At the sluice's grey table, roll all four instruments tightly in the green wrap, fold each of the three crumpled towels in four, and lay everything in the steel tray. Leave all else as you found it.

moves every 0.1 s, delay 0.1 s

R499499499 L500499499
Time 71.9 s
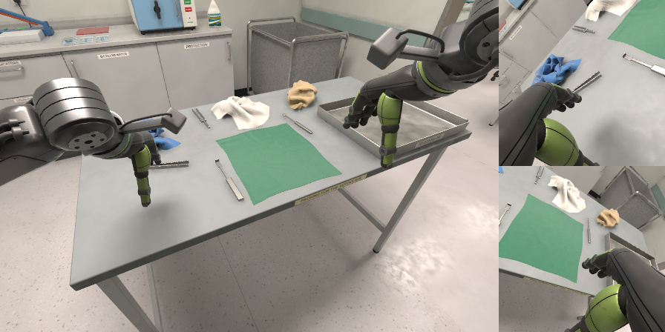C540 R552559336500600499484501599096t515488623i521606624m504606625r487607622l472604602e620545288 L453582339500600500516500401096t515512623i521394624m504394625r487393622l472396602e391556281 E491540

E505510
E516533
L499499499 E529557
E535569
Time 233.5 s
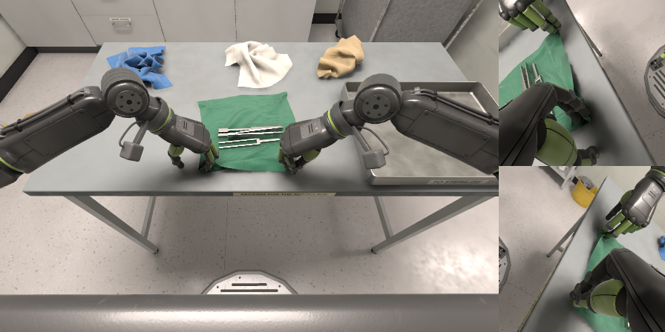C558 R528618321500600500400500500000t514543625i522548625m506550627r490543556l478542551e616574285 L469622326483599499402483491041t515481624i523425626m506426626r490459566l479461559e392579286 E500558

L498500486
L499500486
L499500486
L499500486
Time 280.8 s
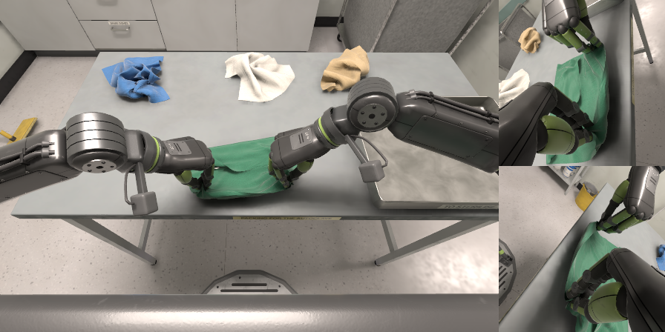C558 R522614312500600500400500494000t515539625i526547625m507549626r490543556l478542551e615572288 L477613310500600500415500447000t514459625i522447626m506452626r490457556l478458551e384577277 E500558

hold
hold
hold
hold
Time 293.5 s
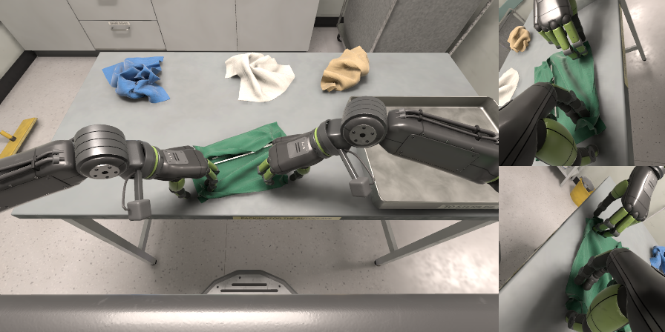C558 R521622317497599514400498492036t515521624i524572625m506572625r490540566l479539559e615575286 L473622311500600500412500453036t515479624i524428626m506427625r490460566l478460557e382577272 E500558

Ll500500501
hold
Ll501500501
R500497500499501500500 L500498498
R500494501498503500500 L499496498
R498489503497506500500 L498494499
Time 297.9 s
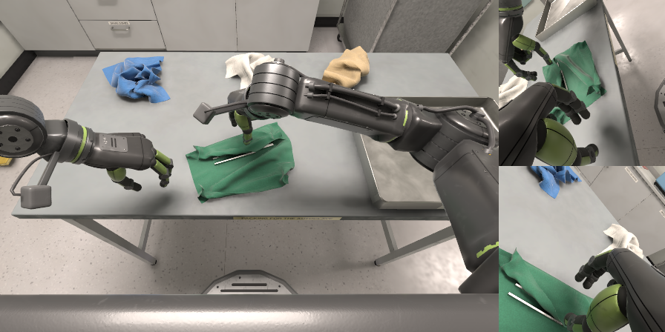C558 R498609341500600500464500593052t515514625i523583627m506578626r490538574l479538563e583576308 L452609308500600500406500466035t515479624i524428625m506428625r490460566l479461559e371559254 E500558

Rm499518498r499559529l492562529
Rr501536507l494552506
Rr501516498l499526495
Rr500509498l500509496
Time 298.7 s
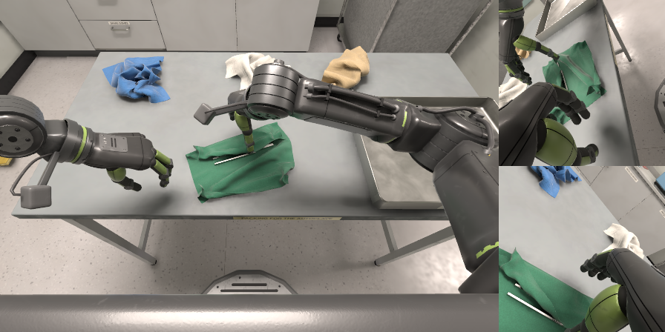C558 R498610342500600500464500593086t515495624i521596626m504597625r487600622l472601604e582577308 L452609308500600500406500466035t515479624i524428625m506428625r490460566l479461559e371559254 E500558

R500521504t500508501i500497500m500498500e502507497
R501520503t500502500i500498500m500497500r500497500e501508496
R500517502500499501500t500506501i499496501m500498500
R501513501t500498499i500501500
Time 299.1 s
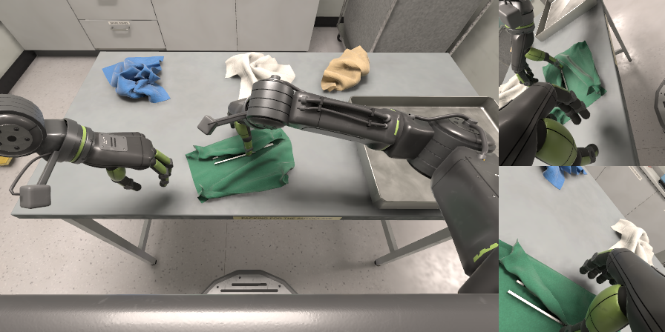C558 R498619343500600500463500593078t515502625i521594625m504595625r487595622l472596607e583580307 L452609308500600500406500466035t515479624i524428625m506428625r490460566l479461559e371559254 E500558

R501509499500500500500
R501505499
R501502499
R501500499t500499500
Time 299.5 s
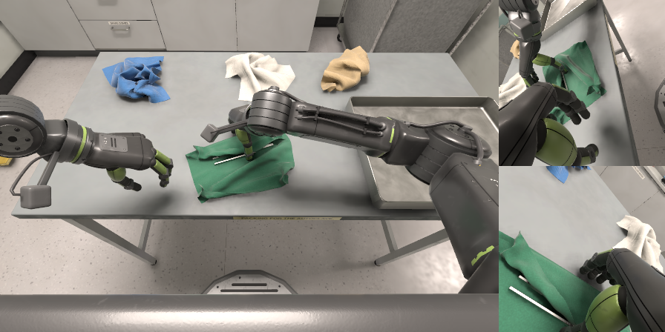C558 R498623343500600500463500593079t515500624i521594625m504595625r487595622l472596607e583582306 L452609308500600500406500466035t515479624i524428625m506428625r490460566l479461559e371559254 E500558

hold
hold
R500499500t500514500i500488500m500488500r500488500l500492503
hold
R500499501t500513500i500488500m500488500r500489500l501491502
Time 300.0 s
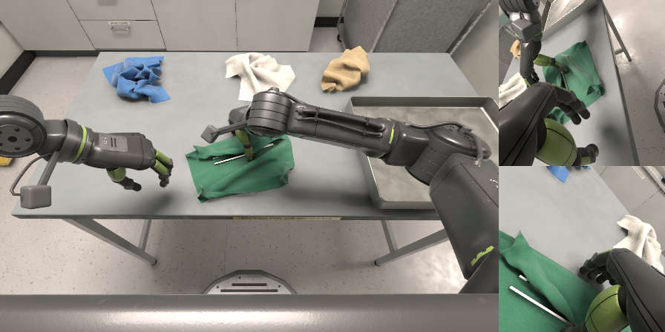C558 R498624344500600500463500593076t515502624i521592625m504592625r487593622l472594607e583582306 L452609308500600500406500466035t515479624i524428625m506428625r490460566l479461559e371559254 E500558

Rt500496500i500488500m500488500r500488500l501487500
Ri500488500m500488500r500488500
R501499500i500488500m500488500r500488500l500490500
R500499501i500488499m500487499r500488499l500489500
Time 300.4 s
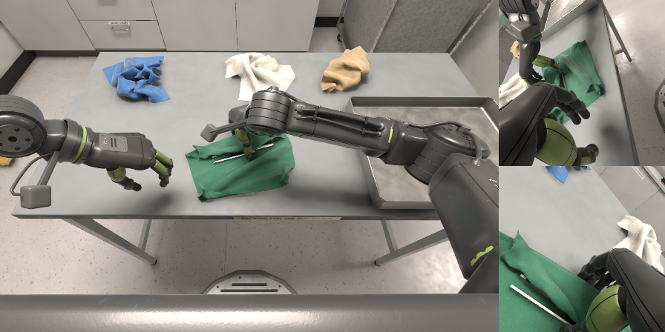C558 R497624344500600500463500593061t516502624i521577626m504578626r487578622l473578609e583582306 L452609308500600500406500466035t515479624i524428625m506428625r490460566l479461559e371559254 E500558

Rt499510501i500498499m500499499r500495499l500495500
R500499500t500520500i499495498m500498498r501496499
R501499501t500529499i499494498m500497498l500501500
R501499501t500529498i499491498m500494498
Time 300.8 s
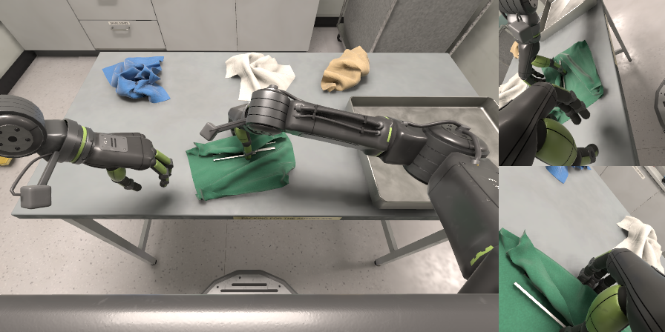C558 R497624345500600499463501593057t516501624i521571625m504575626r487573622l473571609e582582306 L452609308500600500406500466035t515479624i524428625m506428625r490460566l479461559e371559254 E500558

R500500501t500528498r500496499
R500500501t499521499i500493499m501495499r500497499
R500500501t499515500i500496500m501496499r500498499
R501500501t499512500i500498500m501497499
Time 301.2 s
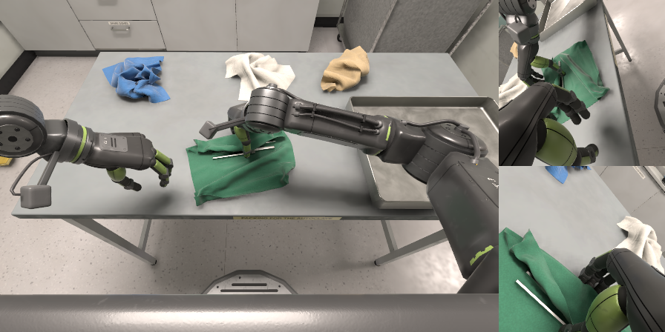C558 R497624345500600499463501593056t516503624i521572625m503576625r487574622l473571609e582582306 L452609308500600500406500466035t515479624i524428625m506428625r490460566l479461559e371559255 E500558

R501500501r500499500
R501499501t499513500i500496499m500496499
R500499501t499514500
Rt499515500i500495499m500495499
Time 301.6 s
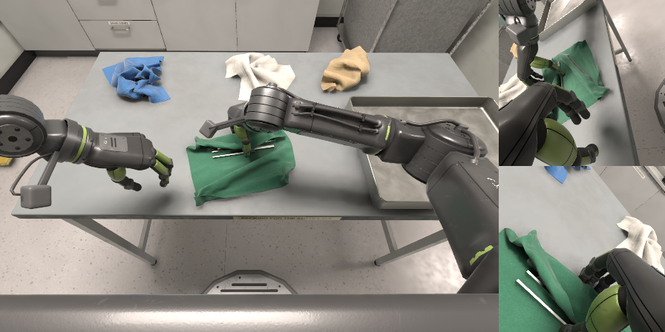C558 R497624346500600499463501593057t516503624i521573625m504577625r487575622l473571609e582582306 L452609308500600500406500466035t515479624i524428625m506428625r490460566l479461559e371559254 E500558

Rt499516500i500494499
Rt500518500r500497499
Rt500519500i500493499m500494499
Rt500520500
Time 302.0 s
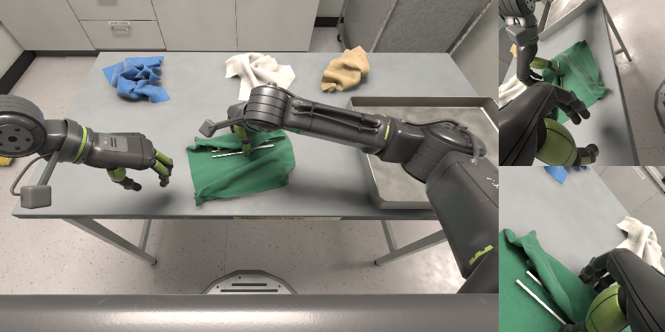C558 R497624346500600499463501593057t516503624i521573625m504577626r487575622l473571609e581582306 L452609308500600500406500466035t515479624i524428625m506428625r490460566l479461559e371559254 E500558

Rt500521499i500492498
Rt500517500i500494499m500495499r501498500
Rt499511500i500497499m500496499r501499500
Ri500497500
hold
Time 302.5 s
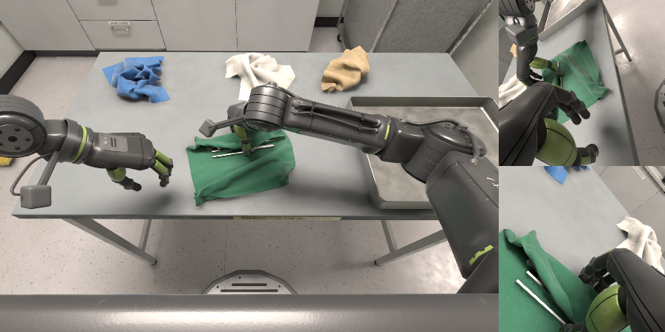C558 R497624346500600499463501593057t516503624i521573625m504577626r488575622l473571609e581582306 L452609308500600500406500466035t515479624i524428625m506428625r490460566l479461559e371559254 E500558

Rt499512500i500496500
Rt499514500i500495499
Rt500515500m501495499
Rt500516500i500494499r500498499
Rt500517500i500493499m500494499
Rt500519500
Rt500520499i500492498
Rt500521499m500493498
Rt500520499
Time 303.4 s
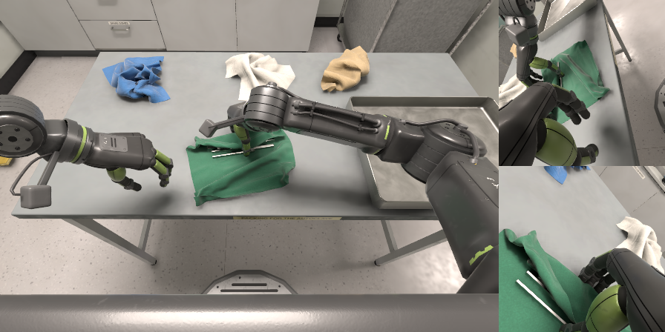C558 R497624346500600499463501593057t516504624i521573625m504577626r488575621l473571609e581582306 L452609308500600500406500466035t515479624i524428625m506428625r490460566l479461559e371559254 E500558

Rt499513500i500495499m501495499r500499500
Rt499511500i500496500m501496499
hold
Rr500499500
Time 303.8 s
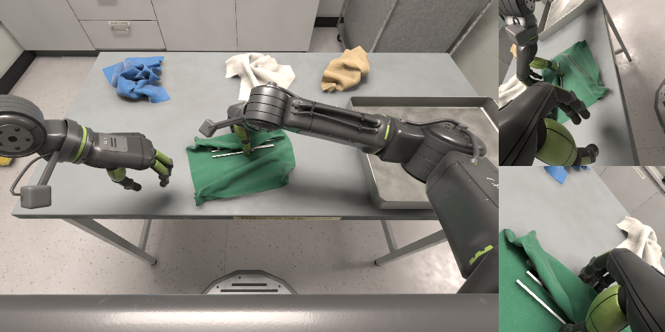C558 R497624346500600499463501593057t516503624i521573625m504577626r488575621l473571609e581582307 L452609308500600500406500466035t515479624i524428625m506428625r490460566l479461559e371559254 E500558

Rt499512500m500495499
Rt500514500i500495499
Rt500515500i500494499m500494499
Rt500516500
Rt500517500i500493499r500498500
Rt500519499i500492498m500493498
Rt500520499
hold
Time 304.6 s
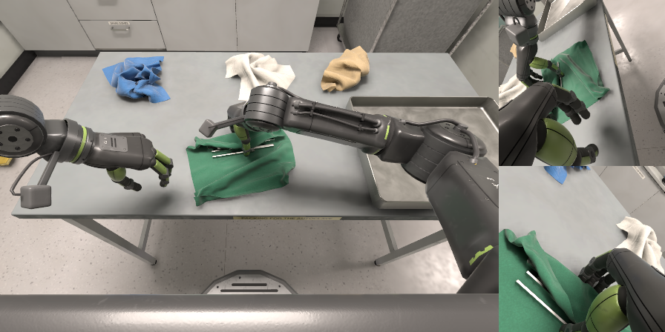C558 R497624346500600499463501593057t516504624i521573625m504577626r488575622l473571609e581582306 L452609308500600500406500466035t515479624i524428625m506428625r490460566l479461559e371559254 E500558

Rt499513500i500495499m500495499
R501500499500500500500t499511500i500496500r500499500
R501499500498500499500
R500498500496500499500m500495499
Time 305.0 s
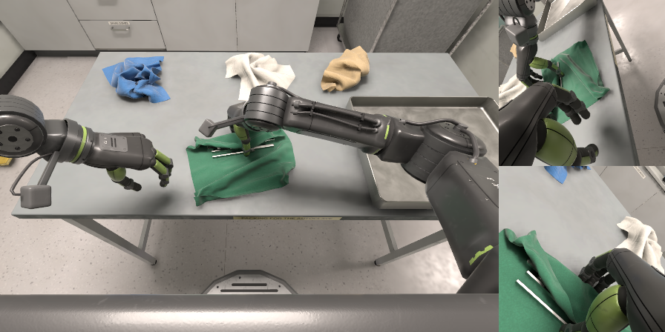C558 R497624346501600499463502593057t516504624i521574625m504577626r487576622l473571609e581582307 L452609308500600500406500466035t515479624i524428625m506428625r490460566l479461559e371559254 E500558

R500498500495500499500
R500498500494500498500r500498500l500499500
R500498500494500498500t500509500i500495499m500494499l500497500
R500497500495500499500
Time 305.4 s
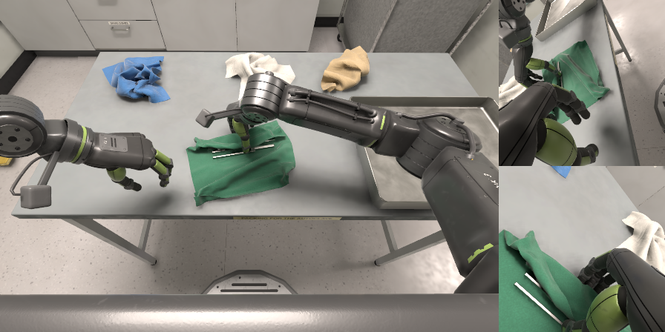C558 R496623346504599490463511592050t515509624i521572625m504576625r487574622l473571609e579580308 L452609308500600500406500466035t515479624i524428625m506428625r490460566l479461559e371559254 E500558

R500497500496500499500r500499500
R500497500495500498500i500495499r500498500l500498500
R500498500495500498500m500495499
R501498500495500498500t500509499m500495499
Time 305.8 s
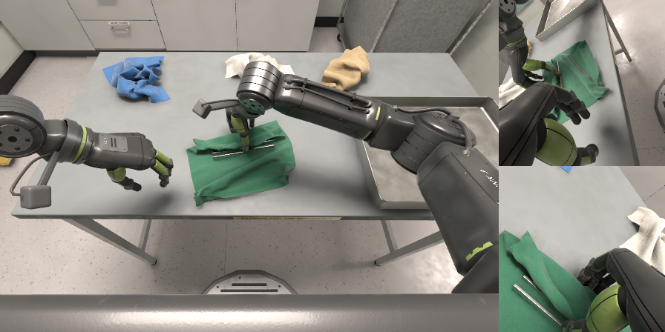C558 R496622346506598482464519591048t515509625i521570625m504574625r487572622l473568609e576579309 L452609308500600500406500466035t515479624i524428625m506428625r490460566l479461559e371559254 E500558

R501498500495500498500r500499500
R500498501495500498500t500509499m500495499r500499500l500499500
R500499501495500499500t501509500i500496500r500499500
R500499501495500499500t501509500m500495499r500499500l500498500
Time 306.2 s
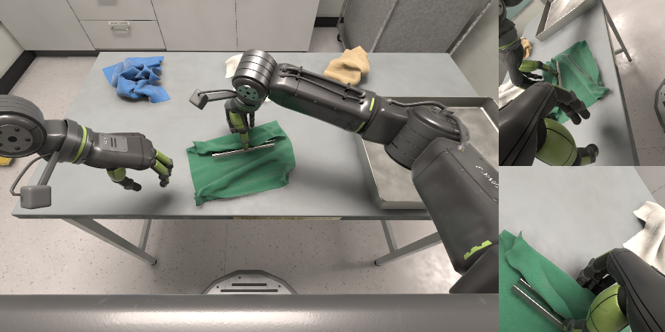C558 R496622347509596474464527589042t514512624i521567625m504571625r488571622l472567609e573577311 L452609308500600500406500466035t515479624i524428625m506428625r490460566l479461559e371559254 E500558

R501499500495500498500t501508500i500497500m500495500r500499500l500498500
R501500499496500498500t501507500i500496500m500495500r500499500l500497500
R501499499498500500500t500505500i500496500m500495500r500499500l500496500
Rt500505499i500496499m500495499r500499500l500496500
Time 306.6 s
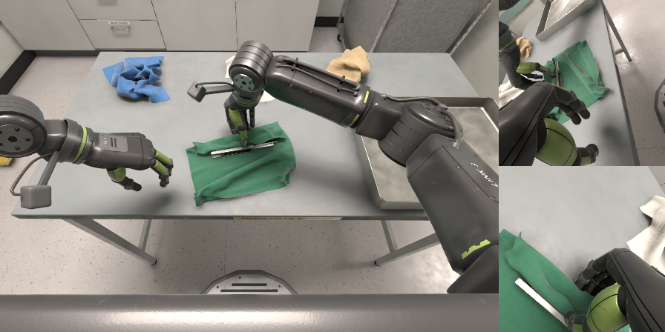C558 R496622347512594468465534587029t515520624i521563625m504567625r488570622l472564609e571576311 L452609308500600500406500466035t515479624i524428625m506428625r490460566l479461559e371559254 E500558

R501499499t500505499i499496499m500495499r500499500l500496500
Ri499496500m500495500r500499500l500496500
Rt500503500r500499500
Rt500503500i500497500l500497500
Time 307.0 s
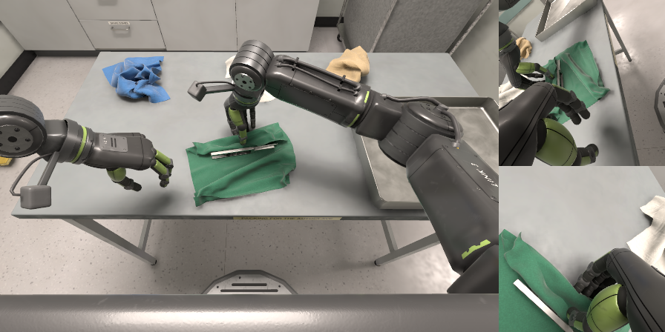C558 R496622347511594468465534587019t516526623i520558624m504561625r488569622l472559609e571576311 L452609308500600500406500466035t515479624i524428625m506428625r490460566l479461559e371559254 E500558

Rm501497500r500499500l500497500
Rt500501500i500498500l500497500
Rt500499500m500497499
Rm500498500l501498500
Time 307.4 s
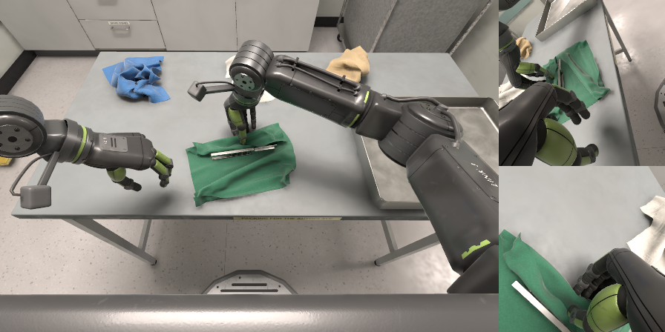C558 R496622347511594468465534587014t516528623i520555624m504559625r488568622l472555609e571576311 L452609308500600500406500466035t515479624i524428625m506428625r490460566l479461559e371559254 E500558

Rm500498500
Rt500499501
R502499500l500499500
Ri501500501
Ri501499501m500498500l500498500
Rt500501500m500498500
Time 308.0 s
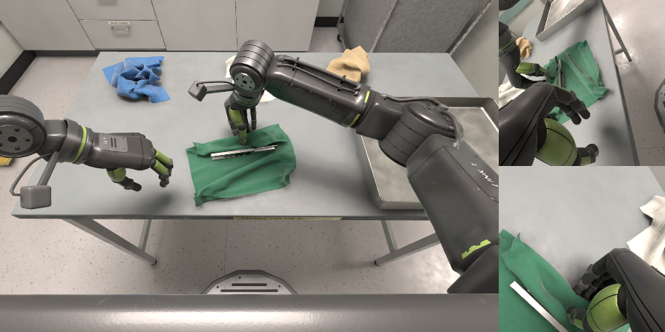C558 R496622347511594468465534587015t515526624i521555625m504557625r488568622l473553609e571576311 L452609308500600500406500466035t515479624i524428625m506428625r490460566l479461559e371559254 E500558

Ri500498500m500497500l500498500
Rt500502500i500498500l500498500
Rl500499500
R502497498502501500500t499496500i500508501m500507500r500505500l497508502
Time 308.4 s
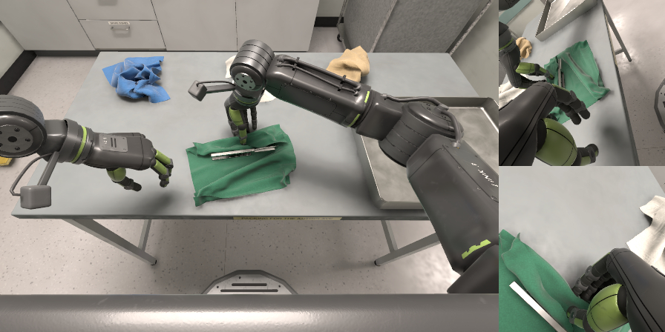C558 R496622347511594468465534587012t516527624i521553626m504556626r488568622l472551609e571576311 L452609308500600500406500466035t515479624i524428625m506428625r490460566l479461559e371559254 E500558

R503495497504502501500t499485501i500524502m500518501r500513501l497523503
R503494496505503501500t500479500i500533500m500530500r500516500l499534500
R503494496504503501500t500482500m500523500r500514500l502525499e506497500
R503494497504503501500i500514498m500516498r500510499l502515498
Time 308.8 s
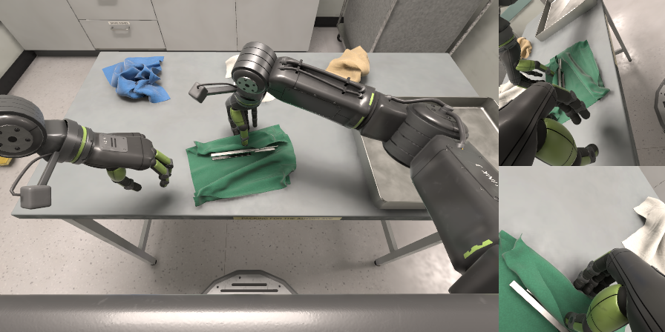C558 R497620347510596472467530590043t515515625i521574627m504572627r488579622l469572612e573576311 L452609308500600500406500466035t515479624i524428625m506428625r490460566l479461559e371559254 E500558

R503493497505503501500m500507499l502508498
R503493497505502501500l502506498
R503493497504502502500m500501500
R503494497504503502500
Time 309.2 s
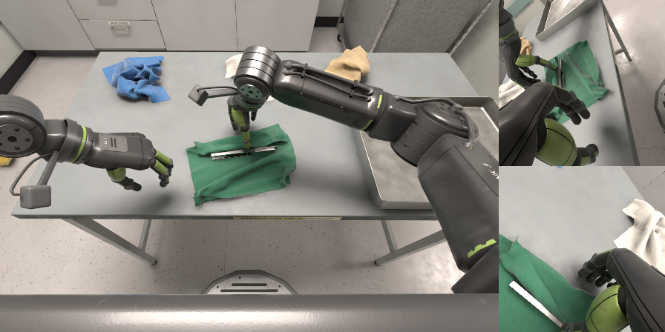C558 R498618346507597478470523593068t515505625i521588625m504588625r488589622l472589609e576575311 L452609308500600500406500466035t515479624i524428625m506428625r490460566l479461559e371559254 E500558

R502494497504503501500
R502496498
hold
R501499499
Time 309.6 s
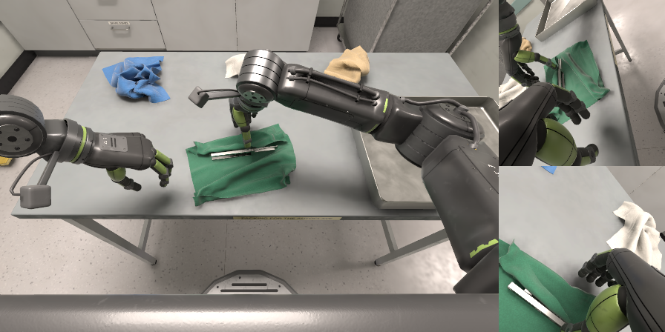C558 R498616345505598483473518595068t515505625i521588625m504588625r488589621l473591609e577575310 L452609308500600500406500466035t515479624i524428625m506428625r490460566l479461559e371559254 E500558

hold
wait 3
R501499498502501501500
R501499497505501501500
R502500495508502502500
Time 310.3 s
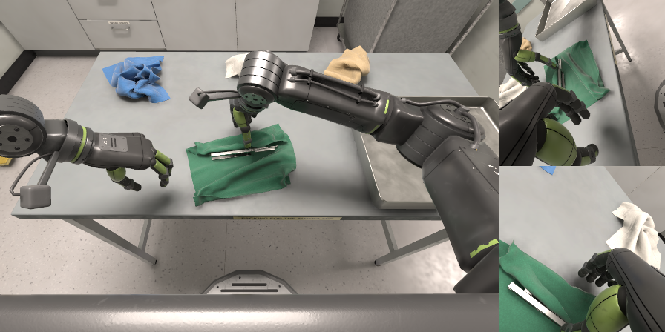C558 R498616345504599485474516595068t515505625i521588625m504588625r488589621l473591609e578576310 L452609308500600500406500466035t515479624i524428625m506428625r490460566l479461559e371559254 E500558

R502501494510503503500
R503504495509503502500
R502506496506502501500
R501508497503501501500
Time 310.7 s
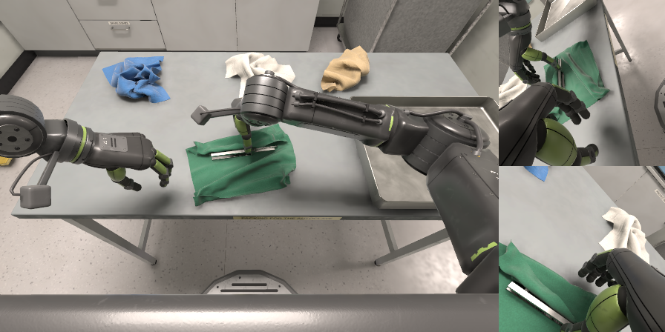C558 R499617344501600498477502597068t515505625i521588625m504588625r488589621l473591609e580578308 L452609308500600500406500466035t515479624i524428625m506428625r490460566l479461559e371559254 E500558

R501509498
R501510499501500500500
R501509499
R501507499
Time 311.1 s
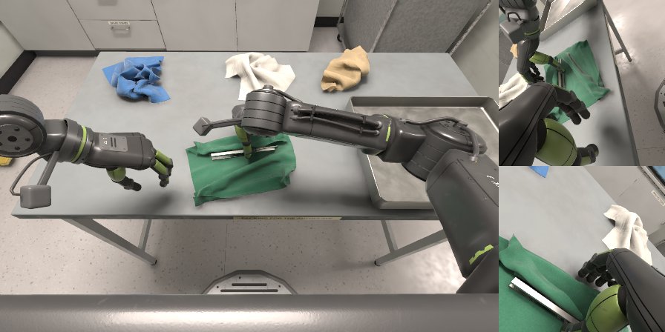C558 R499622343500600500478500597068t515505625i521588625m504588625r488589621l473591609e581581307 L452609308500600500406500466035t515479624i524428625m506428625r490460566l479461559e371559254 E500558

R501504499
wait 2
R501499500
hold
Rt500505500i500494500m500494500r500494500l500495501
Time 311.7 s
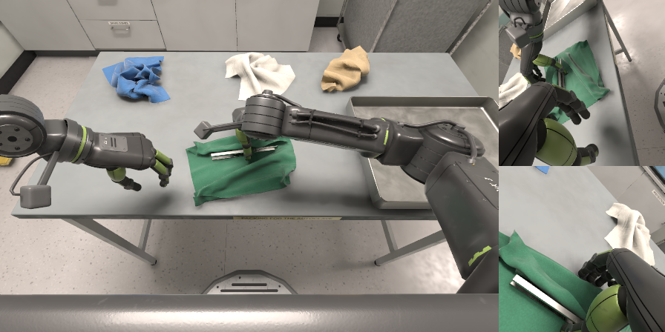C558 R499624343500600500478500597068t515505625i521588625m504588625r488589621l473591609e581582306 L452609308500600500406500466035t515479624i524428625m506428625r490460566l479461559e371559254 E500558

Rt500511500i500488500m500488500r500488500l500488501
R501499500t500511500i500488500m500488500r500488500l500488500
R501499501t500498500i500488500m500488500r500488500l500491499
R500499502t500499500i500495500m500495500r500494500l500495499
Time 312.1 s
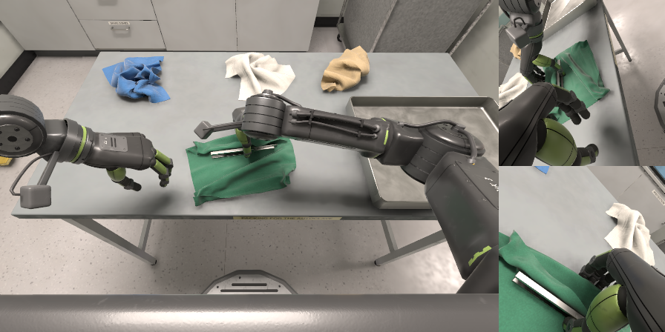C558 R499624344500600500478500597048t515513625i521576626m504577625r488577622l473578609e581582306 L452609308500600500406500466035t515479624i524428625m506428625r490460566l479461559e371559254 E500558

Rt500505499m500500499r500495500l500496500
R500499500t501513499i499498499m500501499r500497500l500497500
R501499501t501514499i499496499m500499500r500496500l500497500
R501499501t501514499i499494499m500497500l500497500
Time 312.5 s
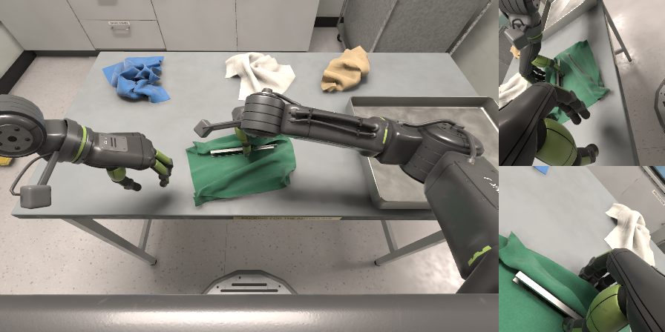C558 R499624344500600500478500597046t515513624i521574625m504575625r487574622l473573609e581582307 L452609308500600500406500466035t515479624i524428625m506428625r490460566l479461559e371559254 E500558

R501499501
R500499501t500514498i500493499m500496499r500495499l500498500
R500499501e499496502
Rt500514498r500495499l500499500
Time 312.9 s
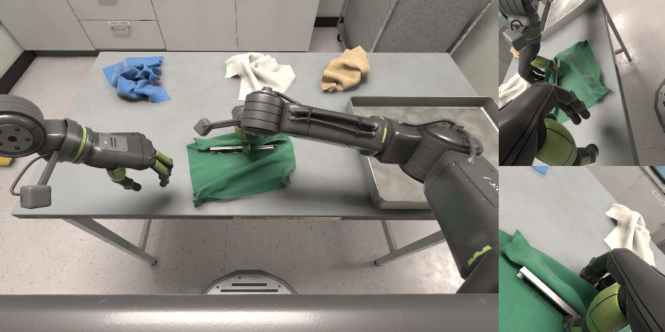C558 R498624345500600500477500597044t516514624i521572625m504574625r487572622l473571609e580582307 L452609308500600500406500466035t515479624i524428625m506428625r490460566l479461559e371559254 E500558

R501499500i500494499l500499500
Rt499514498m500495499l500499500
Rr501497499
Rl500499500
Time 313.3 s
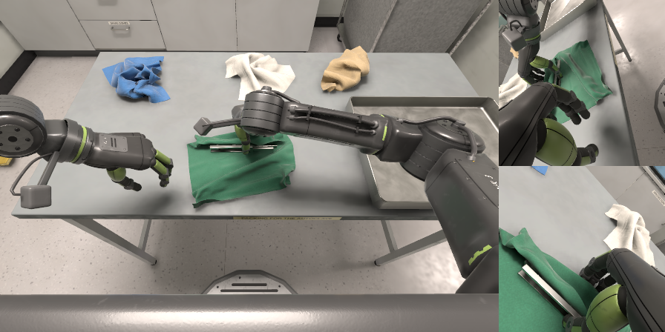C558 R498624346500600500477500597043t517515624i521571625m504574625r487572622l473570609e580581307 L452609308500600500406500466035t515479624i524428625m506428625r490460566l479461559e371559254 E500558

hold
Rr500498499
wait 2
Rr500499500
L502499500
